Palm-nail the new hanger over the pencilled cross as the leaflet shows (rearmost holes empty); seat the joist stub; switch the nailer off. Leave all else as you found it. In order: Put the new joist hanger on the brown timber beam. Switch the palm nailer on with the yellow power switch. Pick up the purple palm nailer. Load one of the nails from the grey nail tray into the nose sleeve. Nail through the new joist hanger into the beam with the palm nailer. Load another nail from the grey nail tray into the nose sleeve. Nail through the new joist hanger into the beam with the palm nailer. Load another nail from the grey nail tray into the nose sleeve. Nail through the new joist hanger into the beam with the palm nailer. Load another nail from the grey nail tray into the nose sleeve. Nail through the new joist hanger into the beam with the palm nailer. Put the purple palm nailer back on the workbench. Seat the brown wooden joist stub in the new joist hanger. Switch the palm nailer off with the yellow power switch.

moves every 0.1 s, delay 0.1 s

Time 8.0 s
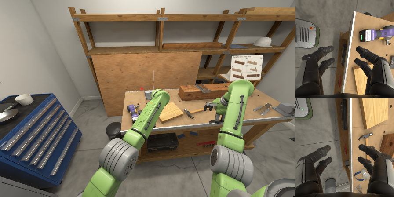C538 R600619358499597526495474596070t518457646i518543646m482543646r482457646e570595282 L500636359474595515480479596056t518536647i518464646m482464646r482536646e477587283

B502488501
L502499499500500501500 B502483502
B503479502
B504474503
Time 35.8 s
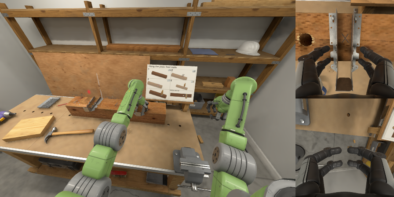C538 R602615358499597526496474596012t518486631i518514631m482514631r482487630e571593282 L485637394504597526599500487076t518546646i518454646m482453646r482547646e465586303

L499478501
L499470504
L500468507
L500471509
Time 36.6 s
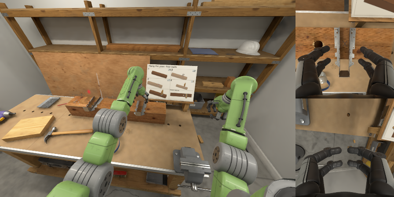C538 R601615358499597526496474596012t518486631i518514631m482514631r482487630e570592282 L485620399504597525599500487076t518546646i518454646m482453646r482547646e466573308

L499498498
hold
hold
L500500489498501497500
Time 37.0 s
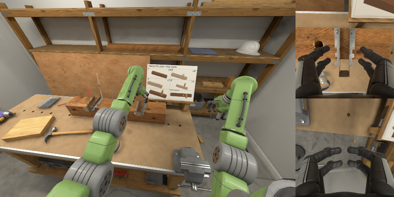C538 R602615358499597526496474596012t518486631i518514631m482514631r482487630e570592282 L486619399503597525599500487076t518546646i518454646m482453646r482547646e467573308

L501501479496503493500
L502502469494506489500
L503502463493507487500
L503503461493507486500
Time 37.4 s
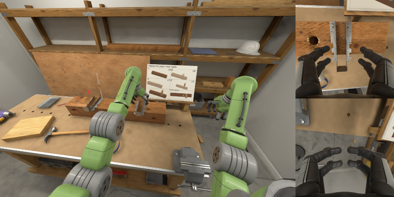C538 R601615358499597526496474596012t518486631i518514631m482514631r482487630e570592282 L487619393510597522599493484076t518546646i518454646m482453646r482546646e464575304

L503504462492507486500
L502503469493507488500
L502502477495505491500
L501501487497503495500
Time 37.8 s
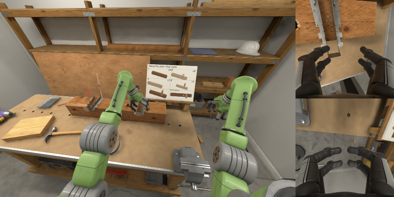C538 R602615358499597526496474596012t518486631i518514631m482514631r482487630e571592283 L489621378531595511593473476076t518546646i518454646m482453646r482546646e459580296

hold
hold
hold
B501502500
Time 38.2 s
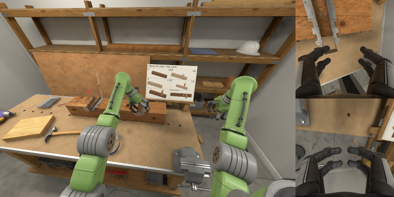C538 R602615358499597526496474596012t518486631i518514631m482514631r482487630e571592282 L490621374537593507590466474076t518546646i518454646m482453646r482546646e458580294

B502509502
B505520504
L495500499 B507531505
B510540507
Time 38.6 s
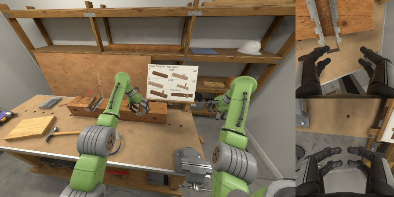C538 R600615359498597526496474596012t518486631i518514631m482514631r482487630e568592283 L489621374536593507591467474076t518546646i518454646m482453646r482546646e455580295

B512549509
B513556510
B514561511
B515564512
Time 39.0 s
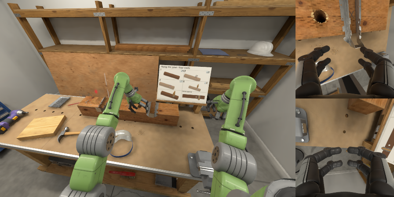C538 R601615359499597526495474596012t518486631i518514631m482514631r482487630e570592282 L489621374537593507590466474076t518546646i518454646m482453646r482546646e457580295

B516566512
B516567511
B516566511
B515562511
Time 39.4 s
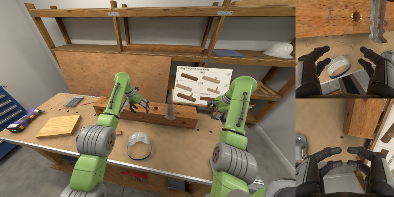C538 R601615358499597526496474596012t518486631i518514631m482514631r482487630e570592282 L490621374537593507590466474076t518546646i518454646m482453646r482546646e457580295

B513557511
B512550509
L503499497500500500500 B510542508
B508533506
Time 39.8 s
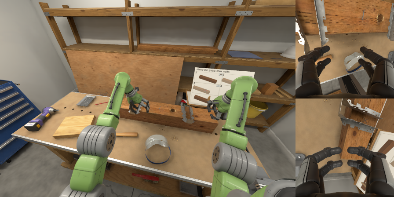C538 R602614358499597526495474596012t518486631i518514631m482514631r482487630e572592282 L491621374537593507590466474076t518546646i518454646m482453646r482546646e459580294

B505523504
B503512502
B502506501
B504509502
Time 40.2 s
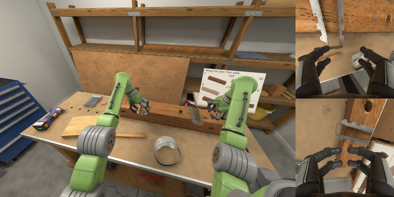C538 R602614358499597526495474596012t518486631i518514631m482514631r482487630e573592282 L491621374537593506590465474076t518546646i518454646m482453646r482546646e460580294

B507519504
B511530506
B515539507
B518548509
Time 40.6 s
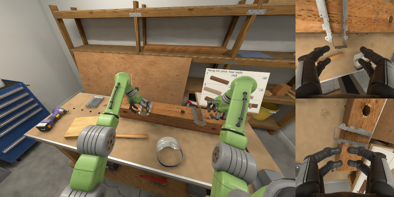C538 R600615359498597526496474596012t518486631i518514631m482514631r482487630e566592283 L488621374536593507591467474076t518546646i518454646m482453646r482546646e454580296

B520555511
B521560512
B523562512
B523564512
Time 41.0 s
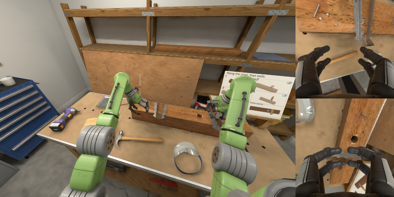C538 R601615359499597526495474596012t518486631i518514631m482514631r482487630e567592283 L489621374537593506590466474076t518546646i518454646m482453646r482546646e454580295

B523564513
B523562513
B522559512
B520554510
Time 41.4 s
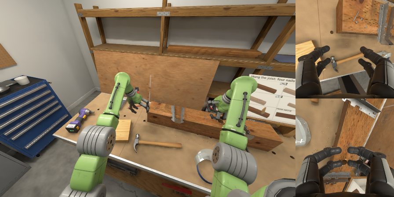C538 R602615358499597526496474596012t518486631i518514631m482514631r482487630e571592282 L490621374537593507590466474076t518546646i518454646m482453646r482546646e458580295

B517547509
L502498497 B515539508
B511529506
B507519504
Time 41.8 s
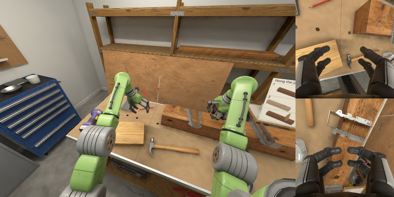C538 R602614358499597526495474596012t518486631i518514631m482514631r482487630e570592282 L491621373537593506590465474076t518546646i518454646m482453646r482546646e457580294

B503509502
B503506501
B506511502
B511521504
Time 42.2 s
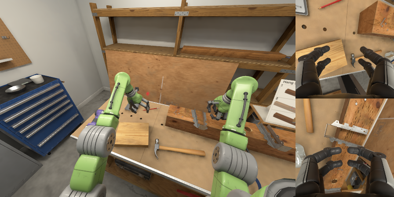C538 R602614358499597526496474596012t518486631i518514631m482514631r482487630e571592282 L490621374537593507590466474076t518546646i518454646m482453646r482546646e458580294

B515531507
B519540509
B523548510
B526554511
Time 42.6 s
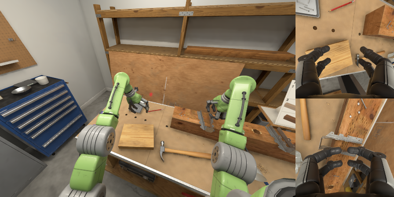C538 R600615359499597526496474596012t518486631i518514631m482514631r482487630e568592283 L488621374537593507590466474076t518546646i518454646m482453646r482546646e455580295

B528558512
B529560513
B530561513
B530562513
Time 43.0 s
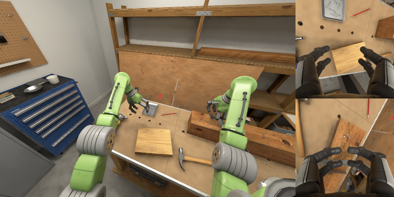C538 R601615358499597526496474596012t518486631i518514631m482514631r482487630e570592282 L490621374537593507590466474076t518546646i518454646m482453646r482546646e457580295

B529560513
B527556512
B525551511
B522545510
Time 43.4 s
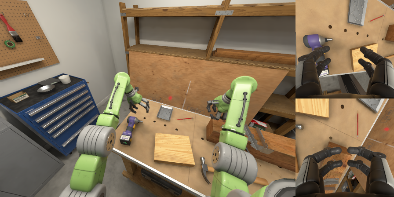C538 R602615358499597526495474596012t518486631i518514631m482514631r482487630e568592283 L490621374537593506590466474076t518546646i518454646m482453646r482546646e455580295

B518537508
B513528506
B509518504
B504509502
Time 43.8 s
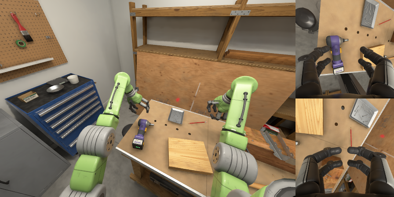C538 R602614358499597526495474597012t518486631i518514631m482514631r482487630e572592281 L491621373537593506590465474076t518546646i518454646m482453646r482546646e459580294

hold
hold
hold
hold
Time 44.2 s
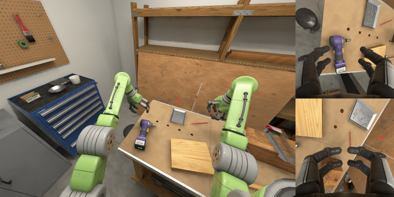C538 R602615358499597526496474596012t518486631i518514631m482514631r482487630e571592282 L490621373537593507590466474076t518546646i518454646m482453646r482546646e458580294

hold
hold
hold
hold
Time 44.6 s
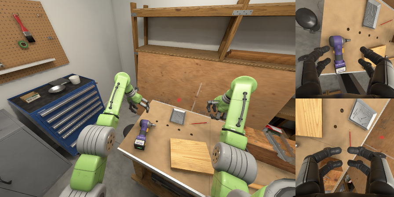C538 R601615358499597526496474596012t518486631i518514631m482514631r482487630e571592282 L490621374537593506590466474076t518546646i518454646m482453646r482546646e458580295

hold
L499510498498500500500
L498522499496500500500
L498533500495500499500
